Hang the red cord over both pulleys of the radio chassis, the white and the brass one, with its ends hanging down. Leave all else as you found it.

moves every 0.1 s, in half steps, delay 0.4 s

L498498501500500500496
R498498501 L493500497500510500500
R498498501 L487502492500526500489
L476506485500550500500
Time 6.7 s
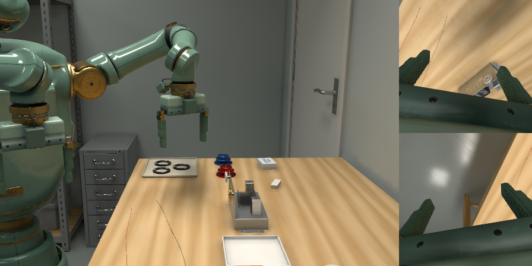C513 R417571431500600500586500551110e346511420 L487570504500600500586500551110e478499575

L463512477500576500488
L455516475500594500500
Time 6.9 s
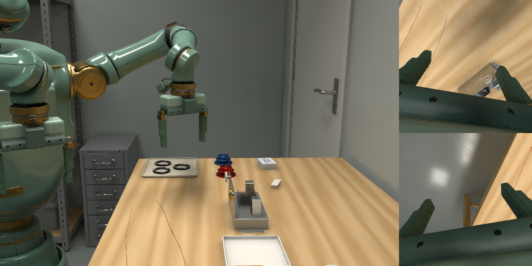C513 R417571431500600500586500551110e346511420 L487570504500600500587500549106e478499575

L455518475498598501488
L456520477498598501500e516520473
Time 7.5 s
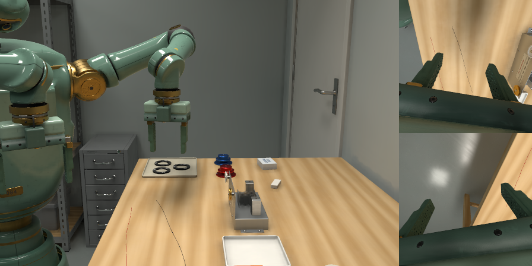C513 R417571431500600500586500551110e346511420 L475574497500600500593500463071e482503567

L465530487497598499489e510518472
L468532488497598499500e511522473
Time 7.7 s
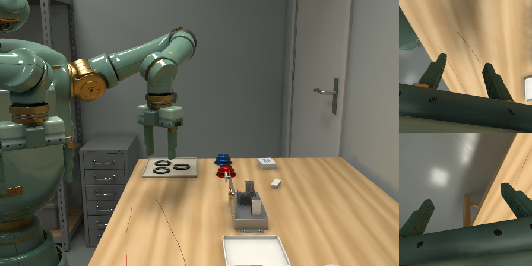C513 R417571431500600500586500551110e346511420 L470577495500600500574500433060e484504563

L471534488498596501488e510522472
L473536489500596500500e510520472
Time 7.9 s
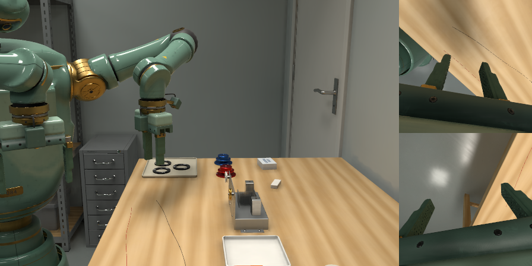C513 R417571431500600500586500551110e346511420 L466580493500600500545500411048e485504560

L476540489500598500500e510524472
L477542491498598501500
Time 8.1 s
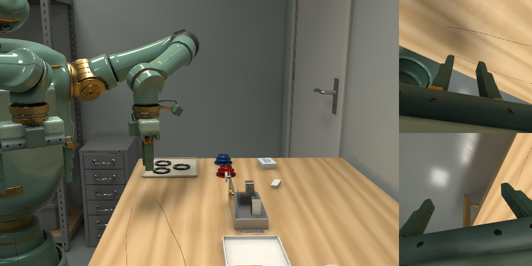C513 R417571431500600500586500551110e346511420 L463584492500600500509500400037e486507557

L479542490498598501500
L483544489498598501500
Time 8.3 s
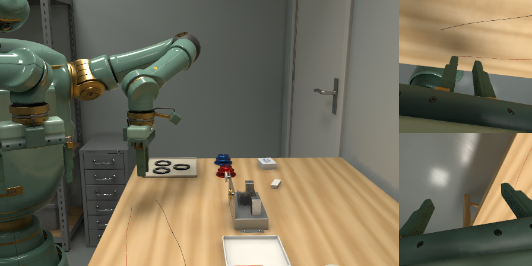C513 R417571431500600500586500551110e346511420 L460588490500600500474500403025e487509553

L485548488498596501500e500508460
L487542492498582501500e497496463
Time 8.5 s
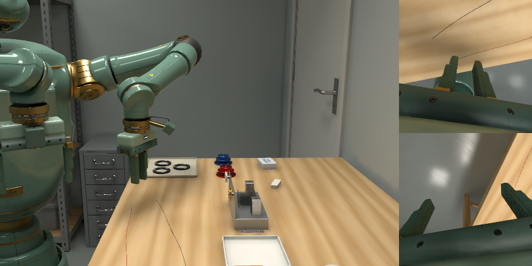C513 R417571431500600500586500551110e346511420 L458593489500600501441500419025e488511549

L491528494497558499500
L496514498497532499500
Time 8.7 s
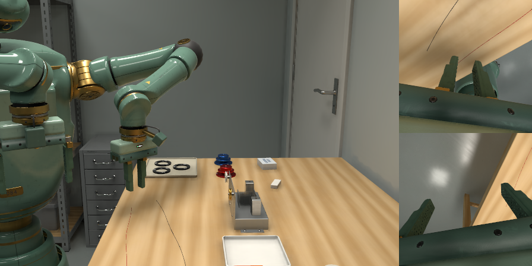C513 R417571431500600500586500551110e346511420 L456598488500600501416500446025e488514545

L500506500
L500500500500502500500
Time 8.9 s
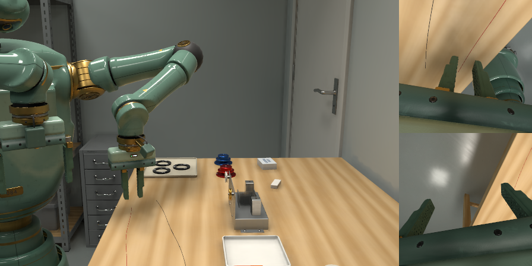C513 R417571431500600500586500551110e346511420 L454603487500600501403500476025e488513541

hold
L500498500500500500493
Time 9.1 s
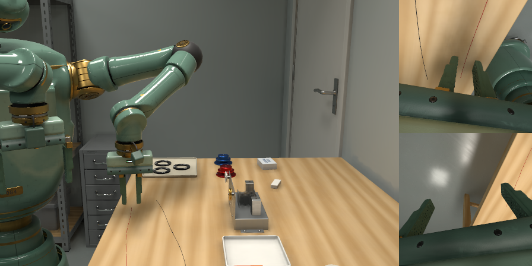C513 R417571431500600500586500551110e346511420 L454604486500600500401500489025e488514540

L499510503
L498530504e499500484
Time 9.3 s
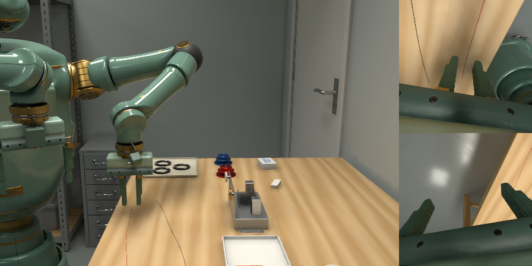C513 R417571431500600500586500551110e346511420 L454605486500600500400500490025e488514539

L498536504500498500500e496498476
L498530501e498502482
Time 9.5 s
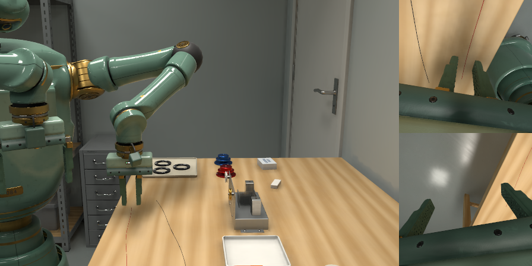C513 R417571431500600500586500551110e346511420 L454605486500600500400500490023e488514539

L499518503e497498485
L499512503e499498491
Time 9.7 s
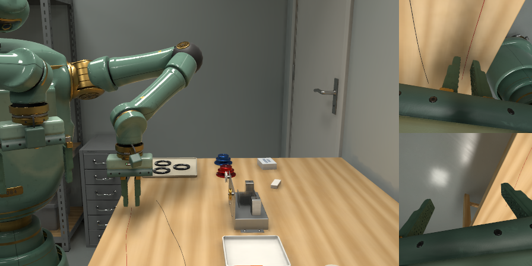C513 R417571431500600500586500551110e346511420 L454608487500600500400500490018e488514538

Le501506497
hold
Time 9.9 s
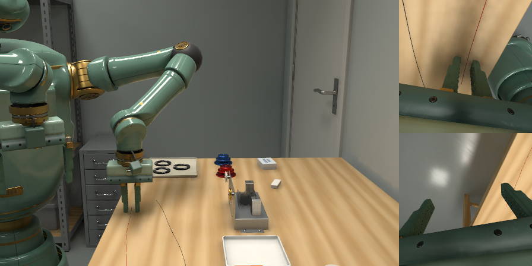C513 R417571431500600500586500551110e346510421 L454611486500600500401500490018e487514536

L499512503
hold
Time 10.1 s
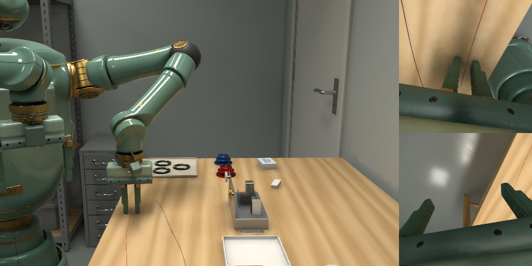C513 R417572432500600500586500551110e346512420 L454611486501600500401501490018e487513535

L499510503
L499508503501500502482
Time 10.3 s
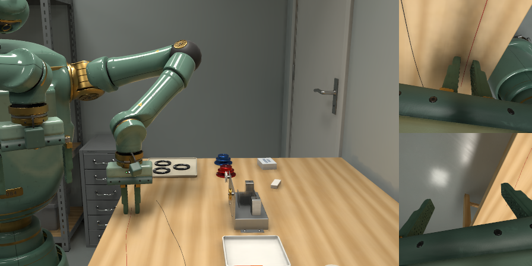C513 R417571432500600500586500551110e346511420 L454611486501600499401501490018e487513535

hold
hold
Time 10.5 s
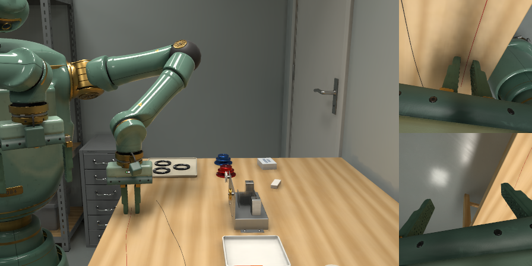C513 R417571431500600500586500551110e346511420 L454611486501600500401501490018e487513535

hold
hold
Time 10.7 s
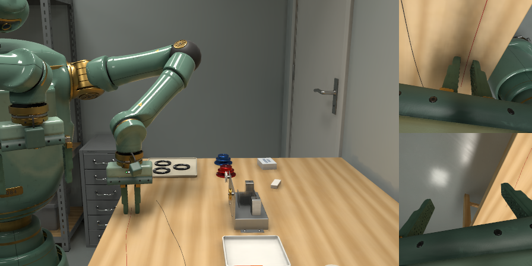C513 R417571431500600500586500551110e346511420 L454611486501600500401501490017e487513535

L500494500500500500500
L500476493
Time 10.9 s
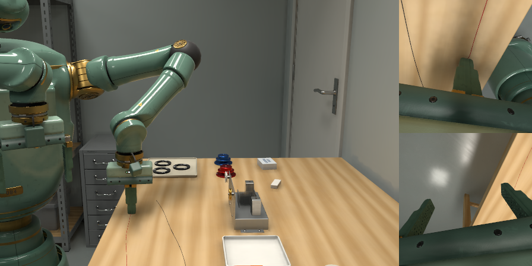C513 R417571431500600500586500551110e346511420 L454611486500600500401500490000e487513535

L501444480499498496500
L502414470499498491500e484448498
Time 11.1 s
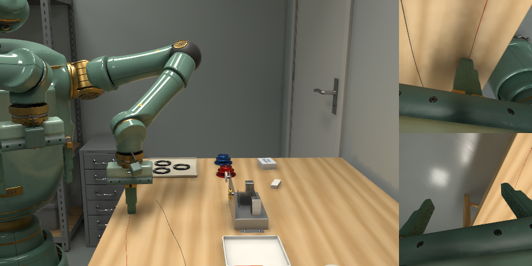C513 R417571431500600500586500551110e346511420 L454611486500600500401500490000e487513535

L503398462501498490500
L504396459502496492500
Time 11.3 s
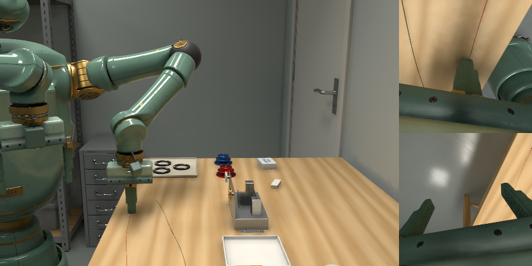C513 R417571431500600500586500551110e346511420 L454609486500600500401500490000e486512535

L504396459500496493500
L504394459499498491500e468444492
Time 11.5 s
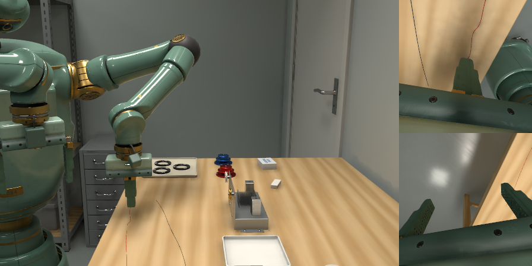C513 R417571431500600500586500551110e346511420 L454600482503600499401503489000e485506535

L502394460501498490500e475460491
L501398458501496490500e481474486
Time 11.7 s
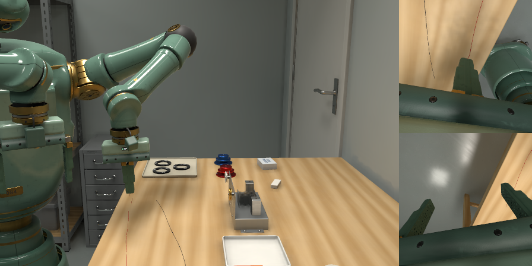C513 R417571431500600500586500551110e346511420 L455589478506600500401506487000e482499534

L503398457501496490500e486484483
L504396459501496490500e481480479
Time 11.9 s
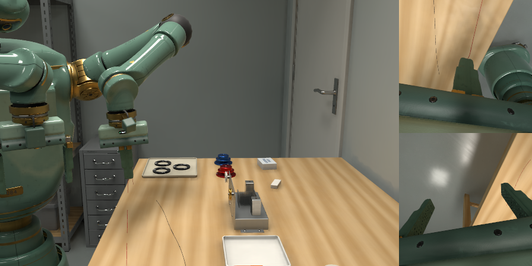C513 R417571431500600500586500551110e346511420 L455577473510600499401509486000e479493534

L503404462500498493500e480482477
L504418466500498493500e480482477
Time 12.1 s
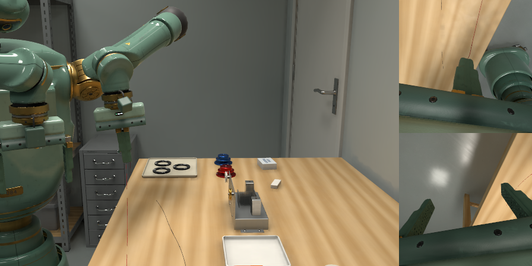C513 R417571431500600500586500551110e346511420 L456566469513599499402513485000e476490532

L504436473500498493500e487490480
L501450480e488492482
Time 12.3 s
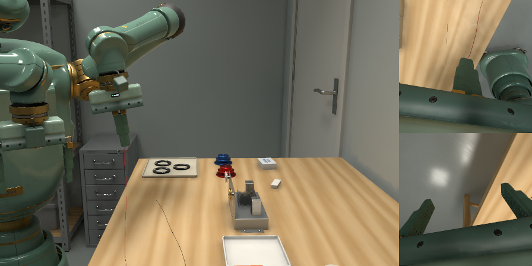C513 R417571431500600500586500551110e346511420 L456555464516599500403516484000e475488530

L501466487
L502478492
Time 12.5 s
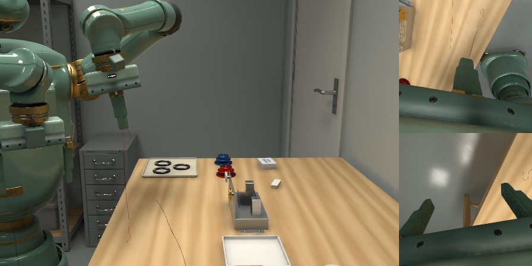C513 R417571431500600500586500551110e346511420 L456545461519598500403518483000e472486528

L501488494
L499494498
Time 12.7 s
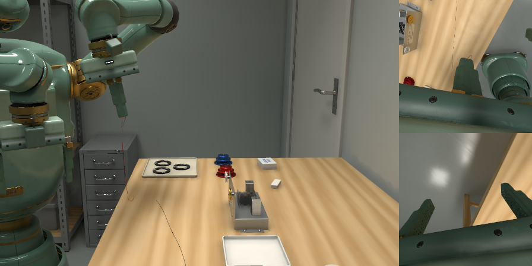C513 R417571431500600500586500551110e346511420 L457540458520598500404520483000e471485526

hold
hold
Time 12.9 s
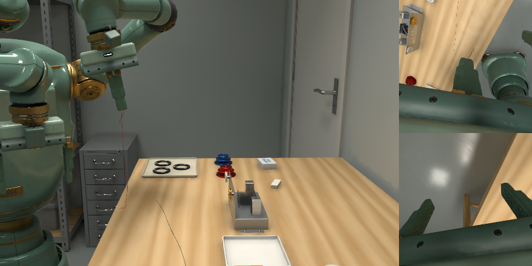C513 R417571431500600500586500551110e346511420 L457537457520598500404520483000e470484526

hold
hold
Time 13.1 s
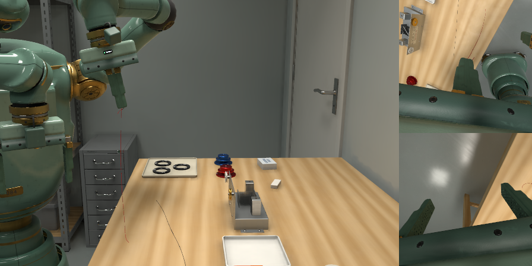C513 R417571431500600500586500551110e346511420 L457537457520598500404520483000e470483525

hold
hold
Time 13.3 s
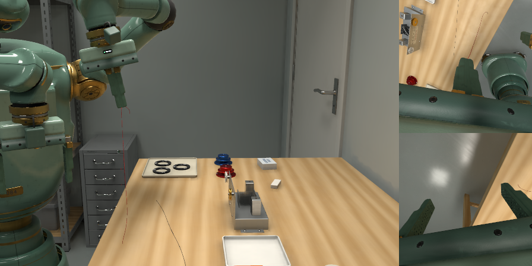C513 R417571431500600500586500551110e346511420 L457537457520598500404520483000e470483525

hold
hold
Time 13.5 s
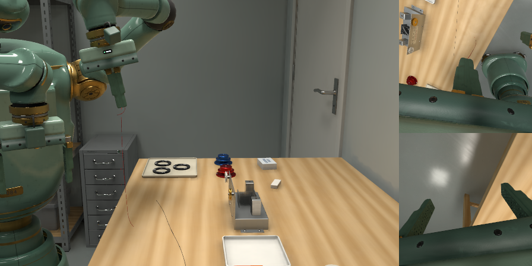C513 R417571431500600500586500551110e346511420 L457537457520598500404520483000e470483525

hold
hold
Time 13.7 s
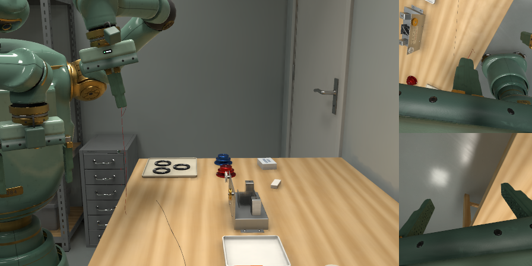C513 R417571431500600500586500551110e346511420 L457537457520598500404520483000e470483525

hold
hold
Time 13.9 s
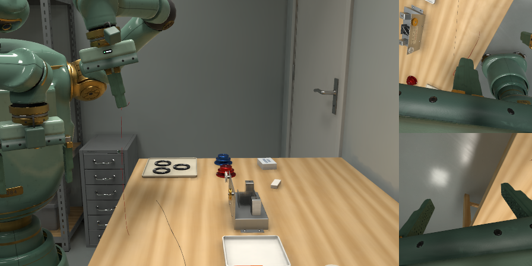C513 R417571431500600500586500551110e346511420 L457537457520598500404520483000e470483525

hold
hold
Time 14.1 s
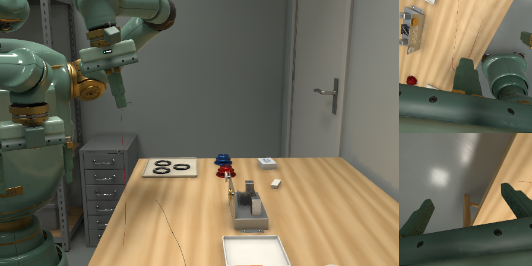C513 R417571431500600500586500551110e346511420 L457537457520598500404520483000e470483525

hold
hold
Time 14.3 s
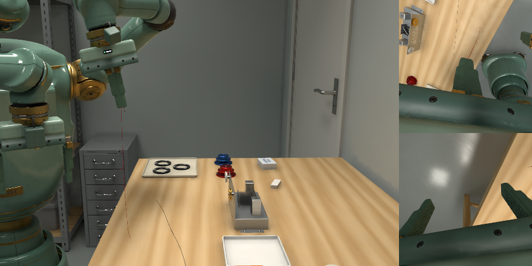C513 R417571431500600500586500551110e346511420 L457537457520598500404520483000e470483525

hold
hold
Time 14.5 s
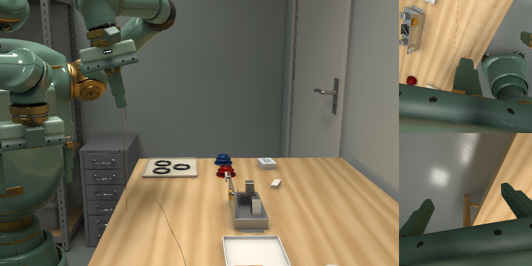C513 R417571431500600500586500551110e346511420 L457537457520598500404520483000e470483525

hold
hold
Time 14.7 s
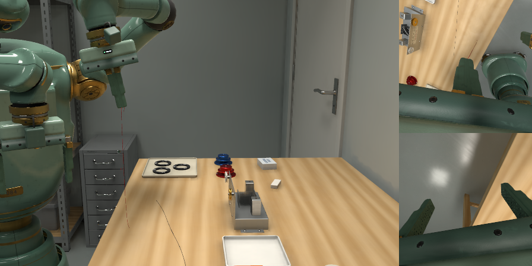C513 R417571431500600500586500551110e346511420 L457537457520598500404520483000e470483525

hold
hold
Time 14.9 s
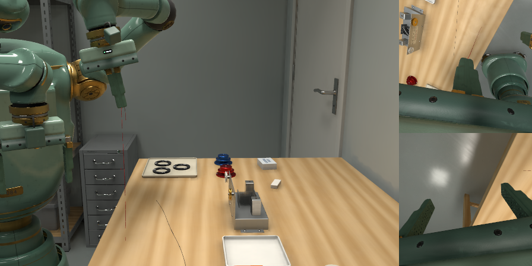C513 R417571431500600500586500551110e346511420 L457537457520598500404520483000e470483525

hold
hold
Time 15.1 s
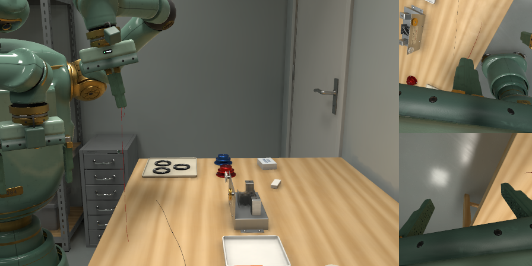C513 R417571431500600500586500551110e346511420 L457537457520598500404520483000e470483525

hold
hold
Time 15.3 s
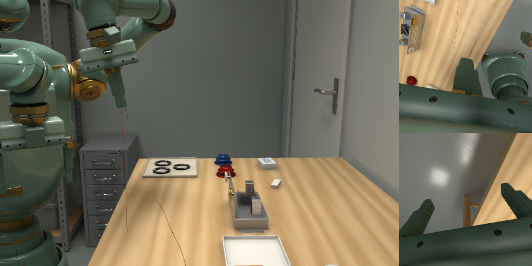C513 R417571431500600500586500551110e346511420 L457537457520598500404520483000e470483525

hold
hold
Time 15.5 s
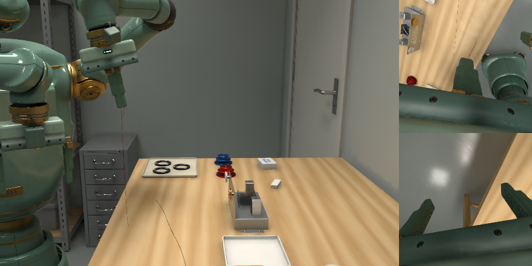C513 R417571431500600500586500551110e346511420 L457537457520598500404520483000e470483525

hold
hold
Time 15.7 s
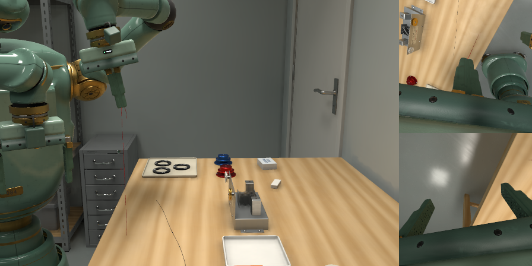C513 R417571431500600500586500551110e346511420 L457537457520598500404520483000e470483525

hold
hold
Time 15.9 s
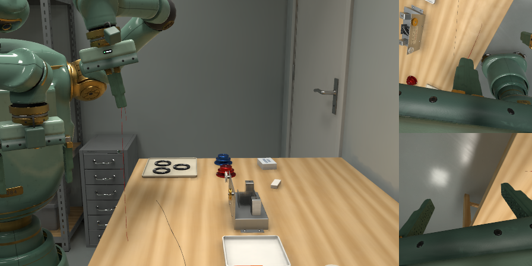C513 R417571431500600500586500551110e346511420 L457537457520598500404520483000e470483525

hold
hold
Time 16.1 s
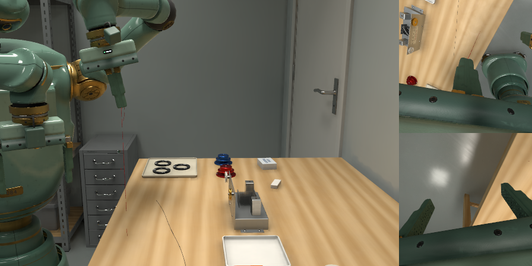C513 R417571431500600500586500551110e346511420 L457537457520598500404520483000e470483525

hold
hold
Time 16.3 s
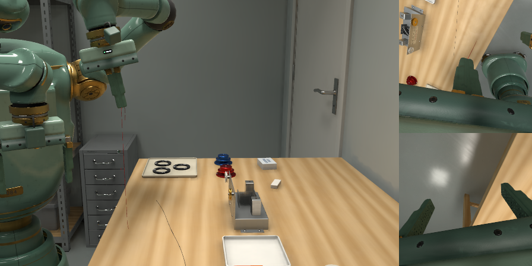C513 R417571431500600500586500551110e346511420 L457537457520598500404520483000e470483525

hold
hold
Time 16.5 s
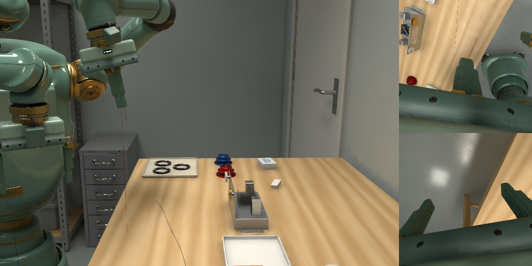C513 R417571431500600500586500551110e346511420 L457537457520598500404520483000e470483525

hold
hold
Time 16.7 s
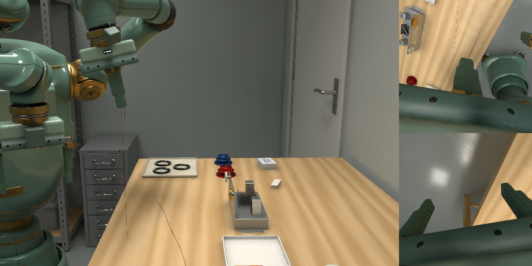C513 R417571431500600500586500551110e346511420 L457537457520598500404520483000e470483525

hold
hold
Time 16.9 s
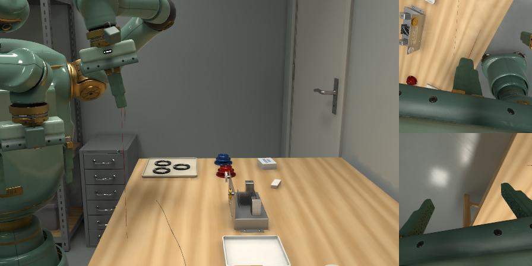C513 R417571431500600500586500551110e346511420 L457537457520598500404520483000e470483525

hold
hold
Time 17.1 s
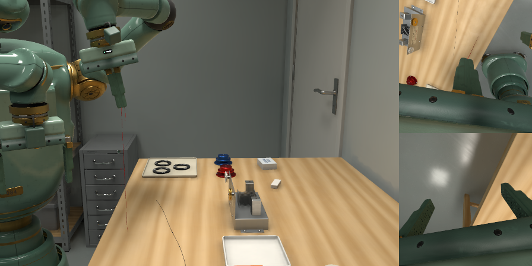C513 R417571431500600500586500551110e346511420 L457537457520598500404520483000e470483525

hold
hold
